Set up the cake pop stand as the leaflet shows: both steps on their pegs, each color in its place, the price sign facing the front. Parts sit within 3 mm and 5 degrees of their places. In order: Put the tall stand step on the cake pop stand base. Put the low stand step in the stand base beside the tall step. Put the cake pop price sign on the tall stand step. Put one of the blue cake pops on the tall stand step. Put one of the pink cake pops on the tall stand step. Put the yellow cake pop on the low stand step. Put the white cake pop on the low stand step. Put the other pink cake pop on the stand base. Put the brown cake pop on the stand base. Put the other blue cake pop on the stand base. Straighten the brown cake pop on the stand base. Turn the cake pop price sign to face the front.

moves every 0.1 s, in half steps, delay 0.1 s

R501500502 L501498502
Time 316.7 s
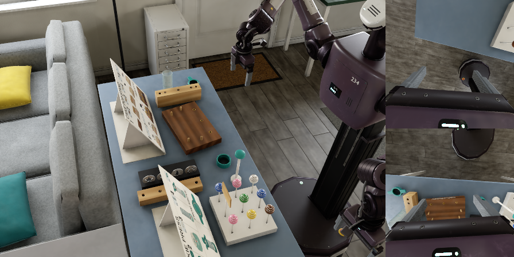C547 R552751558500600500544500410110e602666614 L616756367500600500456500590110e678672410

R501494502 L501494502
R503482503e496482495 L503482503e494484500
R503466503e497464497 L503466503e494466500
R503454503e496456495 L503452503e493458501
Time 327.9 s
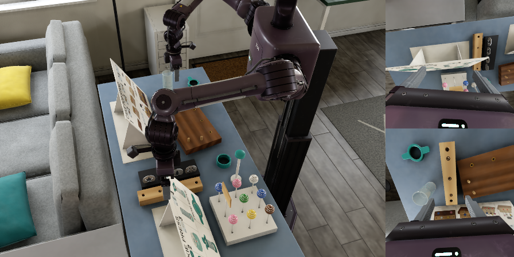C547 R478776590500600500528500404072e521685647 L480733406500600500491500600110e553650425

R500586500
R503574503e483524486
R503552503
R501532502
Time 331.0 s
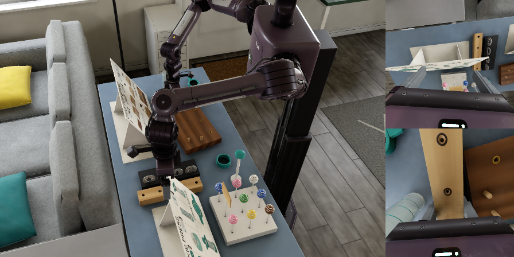C547 R478814589500600500528500404050e513701639 L480733406500600500491500600110e553649425

R500454500500492500500
R503438500502482499500
R504436499502474499500
R503444495500468500500
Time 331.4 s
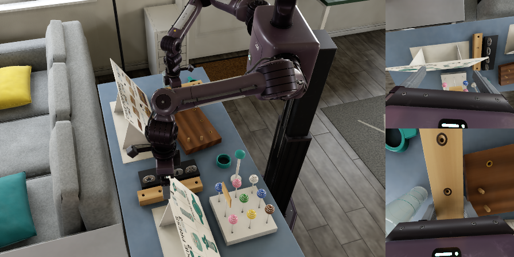C547 R477804590500600500537501407050e514696641 L480733406500600500491500600110e553649425

R505454490499466498500
R505460485500464497500
R507466478502464499500
R509472471502464499500e482484479
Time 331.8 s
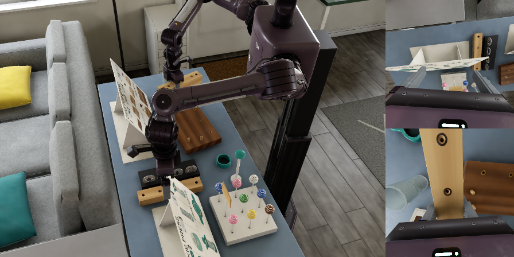C547 R478794587500600500560500420050e515692642 L480733406500600500491500600110e553649425

R511480464500466500500e478486472
R513488457500466500500e474488467
R514494453502466499500
R513494448502466499500
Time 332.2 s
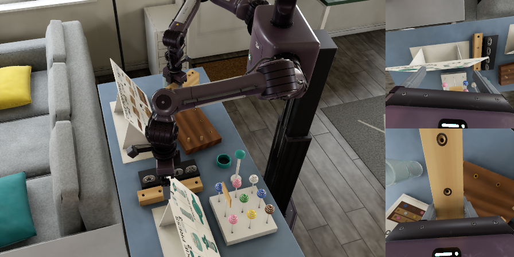C547 R480791578500600500580500440050e511689638 L480733406500600500491500600110e553649425

R515496450502464499500
R515496450502464499500
R516496449502466499500
R515496450500466500500
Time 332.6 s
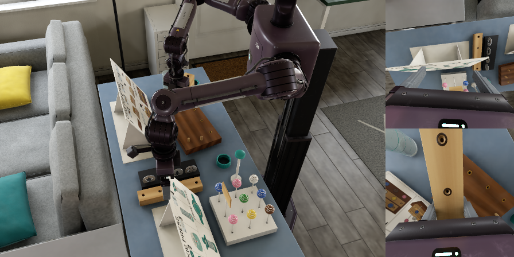C547 R483792566500600501593500464050e505688629 L480733406500600500491500600110e553649425

R515496450500464500500e478494453
R515496450500464500500e478492448
R513498451502466499500e479496452
R513500451500466500500e481500445
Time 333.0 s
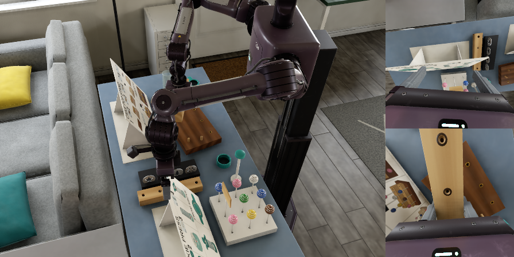C547 R485792554500600500600500491050e500688619 L480733406500600500490500600110e553649425

R516504451500466500500e483500451
R514506453501466502500e485502449
R513506451501464502500e487504445
R513506454502464499500e488504444
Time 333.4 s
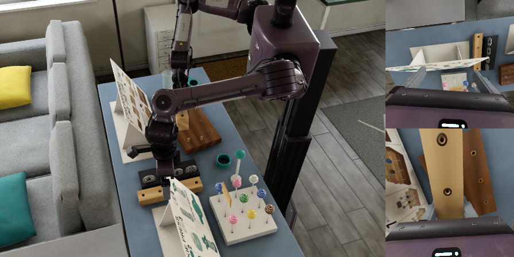C547 R488794543500600500598500518050e497688609 L480734406500600500491500600110e553649425

R513506457502468499500e491502447
R511506461501472502500e493502453
R509504474501480502500e497504463
R505498485501488502500e497498481
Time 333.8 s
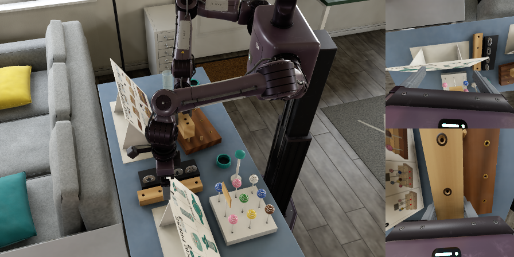C547 R490796533501600500591499540050e495689598 L480734406500600500491500600110e553649425

R505498496e498498491
Re499498493
R503496503501500502500
hold
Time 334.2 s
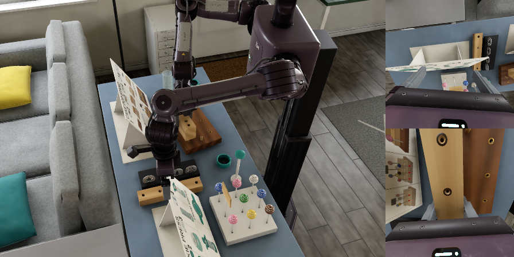C547 R491797532500600500590499544050e495689595 L480734406500600500491500600110e553649425

hold
hold
R502496506
hold
hold
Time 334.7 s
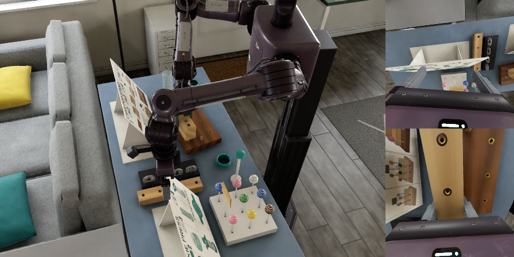C547 R490797532500600500590500544050e495689595 L480733406500600500491500600110e553649425

hold
hold
R503502503
R503510503
R503516503
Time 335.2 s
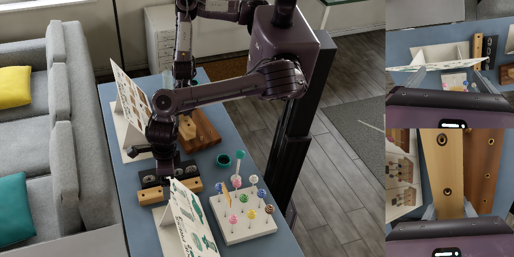C547 R490797532500600500590500544050e495689596 L480733406500600500491500600110e553649425

R501518502
R501518502498500501500
R503518503
R501516504501500502500
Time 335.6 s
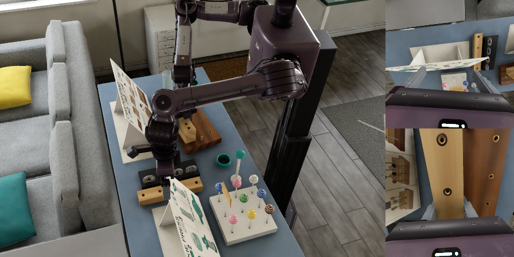C547 R491802532500600500590500544050e494693595 L480734406500600500491500600110e553649425

R501512502
hold
hold
hold
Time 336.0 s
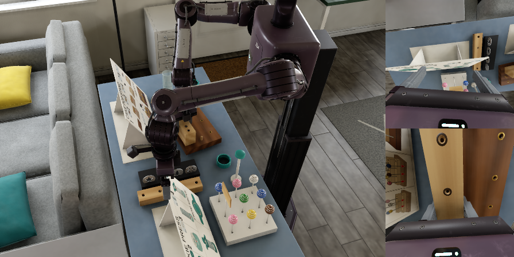C547 R490805532500600500590500544050e494695594 L480733406500600500491500600110e553649425

hold
R503500503500500500522
hold
hold
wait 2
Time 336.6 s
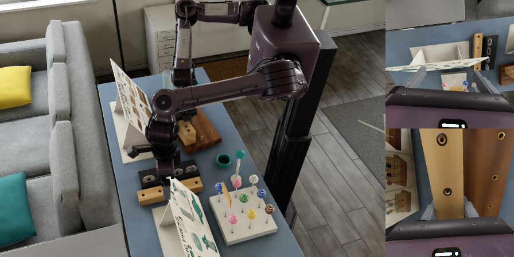C547 R491805532500600500590500544060e494695594 L480733406500600500491500600110e553649425

hold
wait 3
L506496500
L510496494498496501500
L515496487498494501500
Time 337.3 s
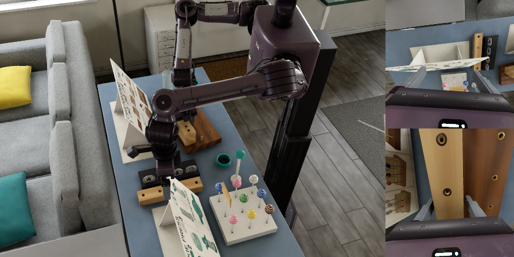C547 R491806532500600500590500544072e494695594 L480733406500600500491500600110e553649425

L521494482498492501500
L526492475497490503500
L530494471497488503500e519498494
L536494468497484503500e522496494
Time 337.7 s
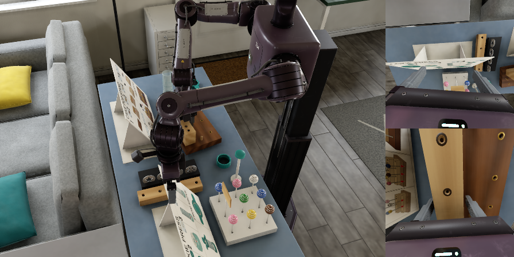C547 R491806532500600500590500544072e494695594 L484733401499600499485501599110e558649423

L542496466498482504500e526500490
L546500465500482503500e532504488
L549504465500482503500e533508487
L553508467500480503500e536512484
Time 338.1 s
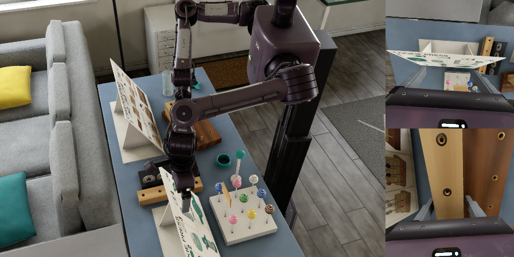C547 R491806532500600500590500544072e494695594 L492732393497600497472502596110e566649420

L554514471503478503500e541516483
L557522477503478503500e541518483
L556530483504478502500
L553536491505480503500
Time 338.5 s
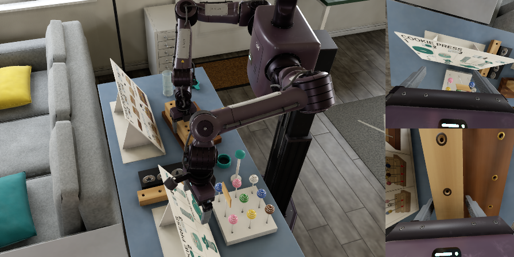C547 R491805532500600500590500544072e494695594 L503736386495600498457499590110e577652416

L550542499507480502500
L545550511508482501500
L537556521510484502500
L528558532511486501500e525550480
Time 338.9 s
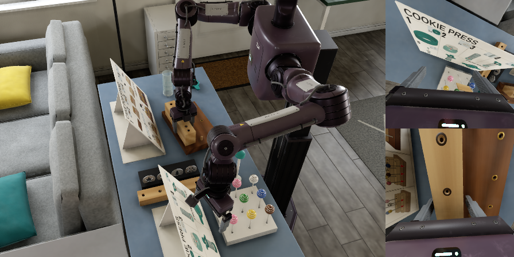C547 R491805532500600500590500544072e494695594 L514746385493600503444493582110e587660412

L520558544511490501500e520556480
L511560555513492502500e515560481
L500558564514494501500e507566481
L491556575513498499500e494568481
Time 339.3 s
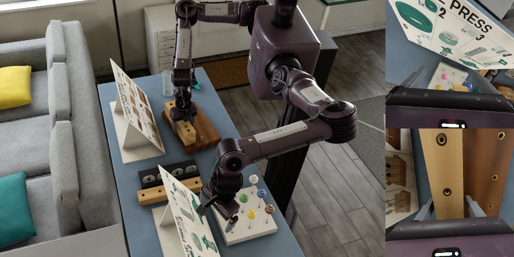C547 R491805532500600500590500544072e494695594 L518760394491599512437485576110e593671408

L483550581511500501500e490562485
L477542586510504502500e484558488
L473534590507508502500e474554488
L470528593505510503500e467552489
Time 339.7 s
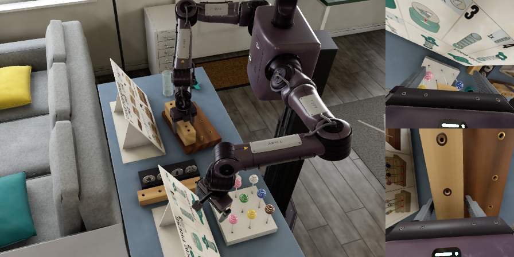C547 R491806532500600500590500544072e494695594 L514771411491597521437478574110e592684405

L470520593505510503500e462544493
L468512591503512503500
L470506587500514503500
L472500583497514505500e451528498
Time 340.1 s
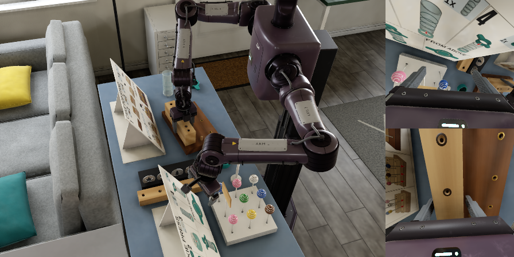C547 R491805532500600500590500544072e494695594 L507777431491596525444475579110e585693404

L475496578495516507500
L478492572494516505500
L482488564491514505500e447516504
L484486554490514506500
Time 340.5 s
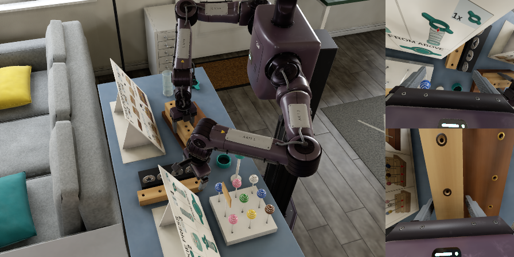C547 R491806532500600500590500544072e494695594 L501776448490597522454476585110e574699404

L486484547488514508500e451488505
L490486540487514506500
L489482530487512509500
L494484527487510509500
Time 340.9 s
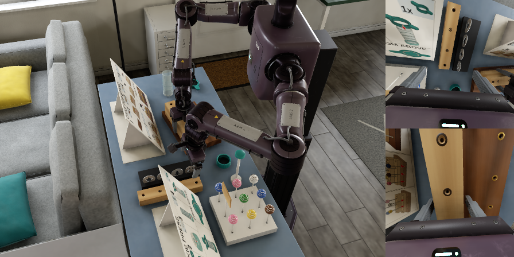C547 R491805532500600500590500544072e494695594 L497773458487598515465482592110e565698405

L496484520485510508500
L495484515487510506500
Re499502498 L496486511487508506500e470414511
L498486507488506505500e472406511
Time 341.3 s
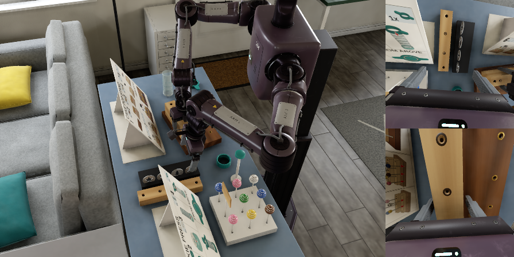C547 R491805532500600500590500544072e494695594 L495770462482598506473490596110e558698407

L497484500487504506500e478420511
L500486497487504506500e485450510
Re499496498 L502490499491504505500e488480508
R501498502 L501492502493502504500e488488505
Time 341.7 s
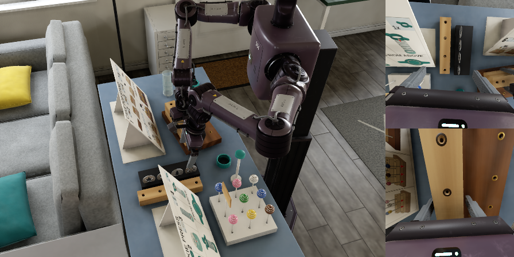C547 R491806532500600500590500544072e494695594 L494768463478598498477497597110e554684409

L501494502e490486506
L501496502497502503500
L501494502498502501500
hold
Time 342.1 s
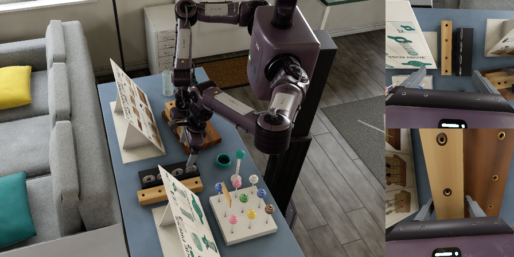C547 R490806532500600500590500544072e494695594 L494767462476597495479500598110e553682409

hold
hold
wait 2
L504498505
hold
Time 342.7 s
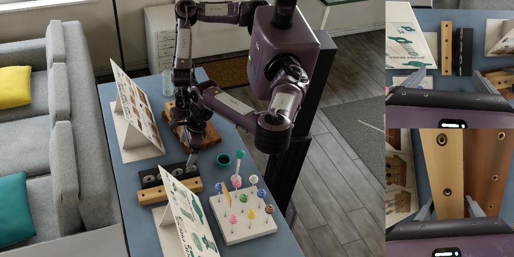C547 R490806532500600500590500544072e494695594 L494767462476597495479500598110e554682409

hold
L503498503
hold
R501498502 L503498503500500500460
R501488502 L507504502498498501460
R503474503 L513512499497498503460
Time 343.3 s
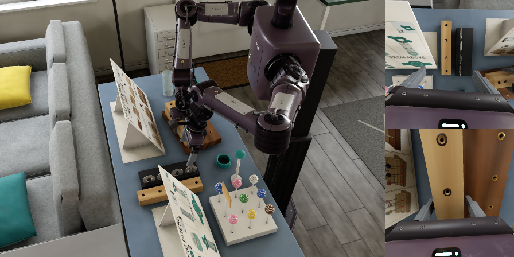C547 R490805532500600500590500544072e494695594 L494767463476597495479500598110e553682409

R501454504 L516532497498498504500
R499436508e503458516 L516552497500496506460
R494432529 L511570498499496508473
R486440557 L507582499498496510500
